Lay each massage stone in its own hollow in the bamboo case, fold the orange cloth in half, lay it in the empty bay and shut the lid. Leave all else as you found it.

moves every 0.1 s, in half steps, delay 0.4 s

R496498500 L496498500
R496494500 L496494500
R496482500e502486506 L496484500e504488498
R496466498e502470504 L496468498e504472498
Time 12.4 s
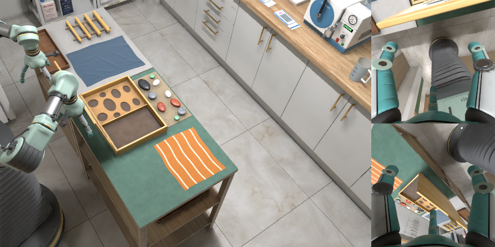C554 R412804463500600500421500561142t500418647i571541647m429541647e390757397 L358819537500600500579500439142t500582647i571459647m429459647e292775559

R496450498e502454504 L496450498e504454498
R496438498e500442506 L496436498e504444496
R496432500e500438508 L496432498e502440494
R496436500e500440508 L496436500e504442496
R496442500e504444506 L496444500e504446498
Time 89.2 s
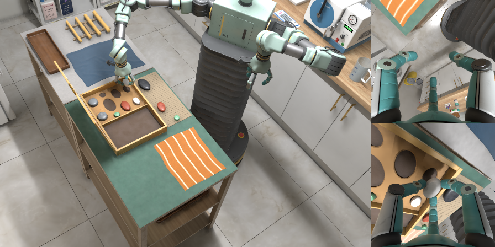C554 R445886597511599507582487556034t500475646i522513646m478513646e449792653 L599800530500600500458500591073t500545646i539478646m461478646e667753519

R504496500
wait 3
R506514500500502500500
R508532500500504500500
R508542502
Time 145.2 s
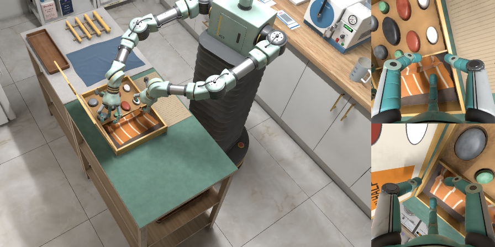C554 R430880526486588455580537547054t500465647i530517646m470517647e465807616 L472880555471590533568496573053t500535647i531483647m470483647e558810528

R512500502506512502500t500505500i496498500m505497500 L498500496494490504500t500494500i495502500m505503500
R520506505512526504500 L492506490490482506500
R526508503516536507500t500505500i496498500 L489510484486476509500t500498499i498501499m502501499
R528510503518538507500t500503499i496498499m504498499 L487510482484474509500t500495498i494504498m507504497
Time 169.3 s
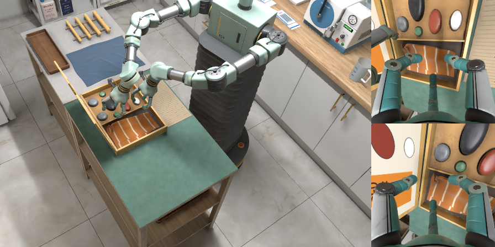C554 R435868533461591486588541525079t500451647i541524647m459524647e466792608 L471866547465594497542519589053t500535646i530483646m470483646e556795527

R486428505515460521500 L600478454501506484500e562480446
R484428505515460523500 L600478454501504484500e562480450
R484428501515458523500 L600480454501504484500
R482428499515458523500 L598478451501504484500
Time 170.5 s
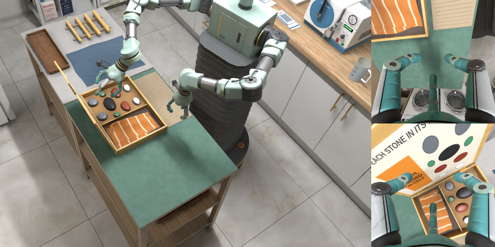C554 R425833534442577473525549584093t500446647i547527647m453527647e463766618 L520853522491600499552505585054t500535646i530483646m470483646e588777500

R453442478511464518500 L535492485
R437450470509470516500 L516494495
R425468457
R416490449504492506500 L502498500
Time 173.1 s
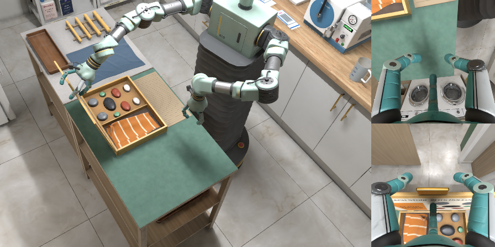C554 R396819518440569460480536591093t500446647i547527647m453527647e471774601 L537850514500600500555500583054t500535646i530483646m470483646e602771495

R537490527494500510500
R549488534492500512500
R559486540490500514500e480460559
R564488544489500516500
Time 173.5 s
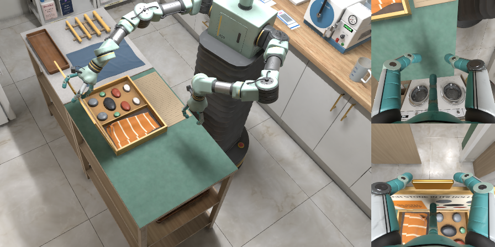C554 R398826519441569459480536591093t500445647i547527647m453527647e469776604 L537850514500600500555500583054t500535646i530483646m470483646e602771495

R568488546492500512500
R568488548
R568488546500500500500
R570488547504498494500
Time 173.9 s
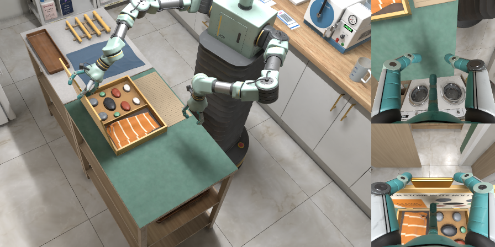C554 R404824523436563456477539589093t500445647i547527647m453527647e464769615 L537850514500600500555500583054t500535646i530483646m470483646e602771495

R574484549508498488500
R578480553513496482500
R586480555517490479500e505456540
R592484559519480477500e504458548
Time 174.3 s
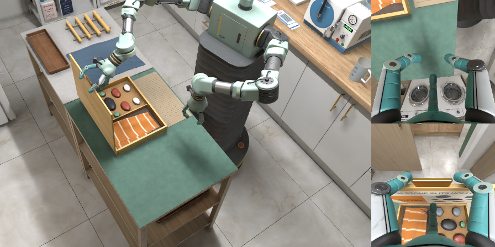C554 R415822531433558454475541588093t500445647i547527647m453527647e462763625 L537850514500600500555500583054t500535646i530483646m470483646e602772495

R602492562519474479500
R608504564519470481500
R606528560517468481500e488514550
R598552554517468483500m503498500e483536539
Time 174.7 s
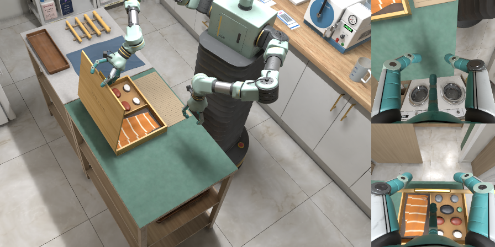C554 R428820539439566456476538589093t500445647i547527647m453527647e462756632 L537850514500600500555500583054t500535646i530483646m470483646e602772495

R588576545517468483500m504498500e481548523
R581592539519468485500e486544503
R575602535516468489500m505497500
R571606533512468492500
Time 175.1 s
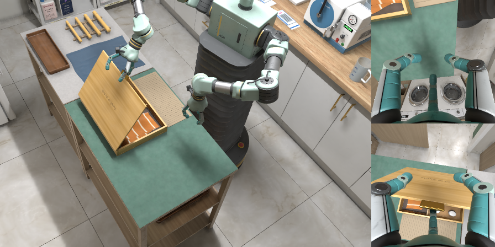C554 R446821550455577455466532588095t500445647i547527647m450529647e462752643 L537850514500600500555500583054t500535646i530483646m470483646e602772495

R567608530506468496500m506497500e480582503
R559606528502470498500m506497500
R551604524500472498500m506497500
R543600518500472500500m506497500
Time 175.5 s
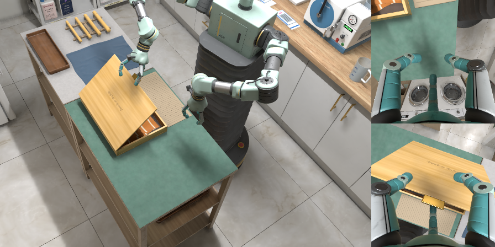C554 R460836557470585456452527584095t500445647i547527647m450529647e459760646 L537850514500600500555500583054t500535646i530483646m470483646e602772495

R536592513500476500500m506497500e492582504
R528582511500478500500e494574502
R520570507500484500500m507497500e498562500 Le498502500
R514562506e500548494
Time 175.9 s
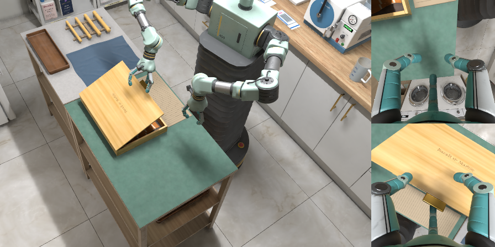C554 R470855562480587454439525575094t500445647i547527647m451528646e456773646 L537850514500600500555500583054t500535646i530483646m470483646e602772495

R510552502e502548492
R508544502m508498500e502546498
R504534500e502540502 L502498500
R504528500e502530498
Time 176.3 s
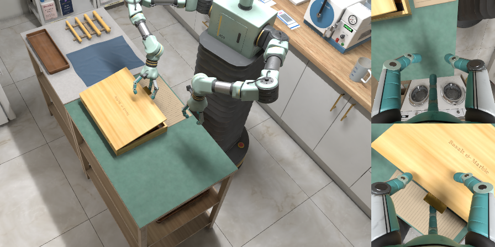C554 R475871564486587452429525566094t500445647i547527647m451527646e455786647 L537850514500600500555500583054t500535646i530483646m470483646e602772495

R502520500m508497500
R502514500m509497500
R502510498
R502508498m509498500
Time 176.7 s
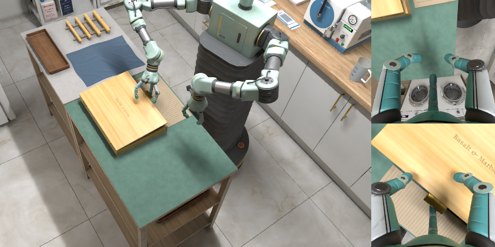C554 R477879564487587452428525565094t500445647i547527647m451527646e455794647 L537850514500600500555500583054t500535646i530483646m470483646e602772495

R502506498
R500504498
R500504498
R500504498m509497500
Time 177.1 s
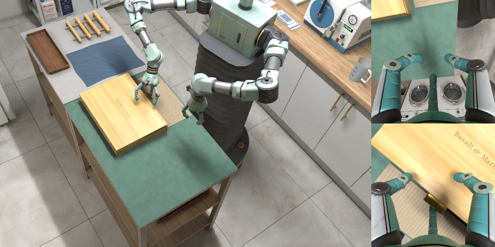C554 R477883565487587452428525565094t500445647i547527647m451527646e456797647 L537850514500600500555500583054t500535646i530483646m470483646e602772495

R500504498
R500504500m509498500
R500504500
R500504500
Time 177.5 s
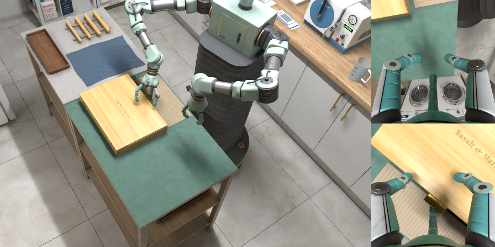C554 R477885565487587452428525565094t500445647i547527647m452528646e456798646 L537850514500600500555500583054t500535646i530483646m470483646e602772495

R502502500
R502500500m504500500
Rm503500500
Rm501500500
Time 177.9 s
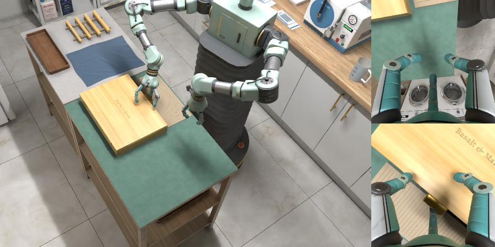C554 R477887564487587452428525565091t500445647i547527647m455526647e456799646 L537850514500600500555500583054t500535646i530483646m470483646e602772495

Rm500501500
Rm499501500
R508498504m499501500
R520500513502498500500m499501500
R531500521506498498500m498501500
R541500527512500496500m497500500
R543496528516500497500m497500500
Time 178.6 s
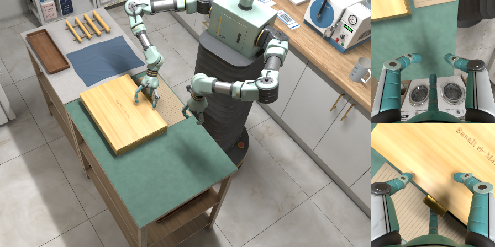C554 R476887564487587452428525565091t500445647i547527647m456527647e456800646 L537850514500600500555500583054t500535646i530483646m470483646e602772495

R541488525520500495500e499474466
R533474519522500495500
R524454513522500495500
R516430509522500495500
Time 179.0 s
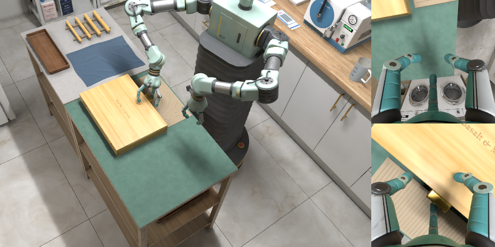C554 R480888567488588454428524565092t500445647i547527647m454527647e456800646 L537850514500600500555500583054t500535646i530483646m470483646e602772495

R510410504520500495500
R506400502518500495500
R504400500516500495500e504418486
R502420500512500496500e504436492
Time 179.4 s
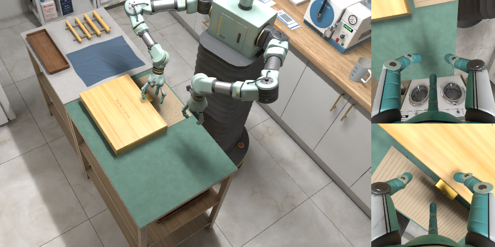C554 R486885571491593465429518568093t500445647i547527647m453527647e456795641 L537850514500600500555500583054t500535646i530483646m470483646e602772495

R502452500e504460492
hold
hold
hold
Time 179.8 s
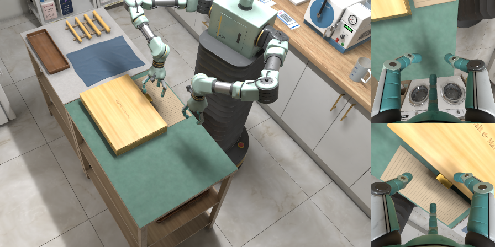C554 R487869571493597475429513570093t500445647i547527647m453527647e456781639 L537850514500600500555500583054t500535646i530483646m470483646e602772495

hold
hold
hold
R500496500
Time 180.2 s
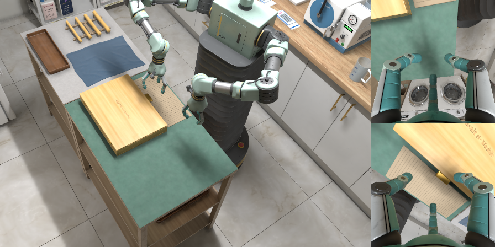C554 R487864571494597478429511570093t500445647i547527647m453527647e456776638 L537850514500600500555500583054t500535646i530483646m470483646e602772495

R498498498
hold
hold
hold
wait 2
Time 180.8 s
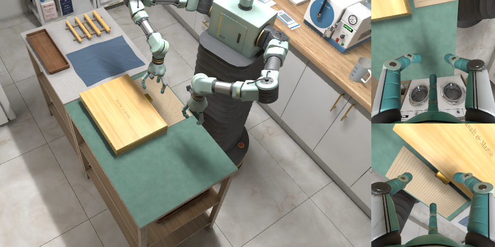C554 R486864571494597478429511570093t500445647i547527647m453527647e456776638 L537850514500600500555500583054t500535646i530483646m470483646e602772495

hold
hold
hold
hold
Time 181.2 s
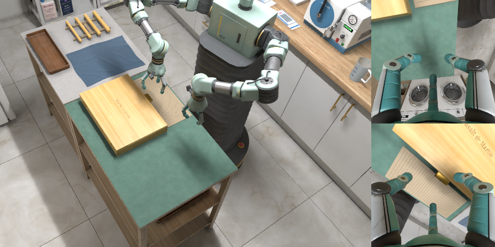C554 R486864571494597478429511570093t500445647i547527647m453527647e456776638 L537850514500600500555500583054t500535646i530483646m470483646e602772495

hold
hold
hold
hold
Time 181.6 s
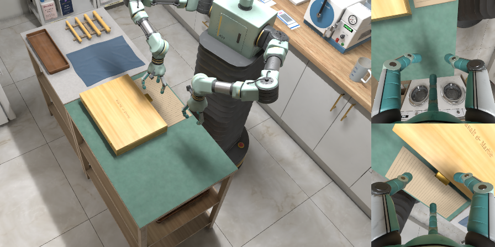C554 R486864571494597478429511570093t500445647i547527647m453527647e456776638 L537850514500600500555500583054t500535646i530483646m470483646e602772495

done
